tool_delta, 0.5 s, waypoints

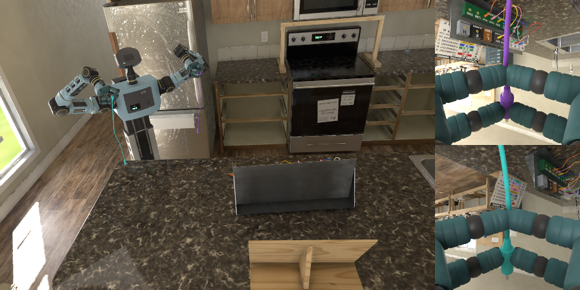R -613 662 1526, 60 58 -55, 67 0 74, 0, tips 19 -4 108, 19 6 108, -19 9 107, -19 -10 107. L -159 664 1816, 55 57 -61, 74 1 67, 0, tips 19 4 107, 19 -5 107, -19 -9 108, -19 9 107. Base. Camera 1146, -5 54 84, 100 8 0

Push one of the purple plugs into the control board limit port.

R501499499500500500501t500512489i500481481m500482484r500518484 L500499498t500487489i500518482m500518483r500483484 B501504497
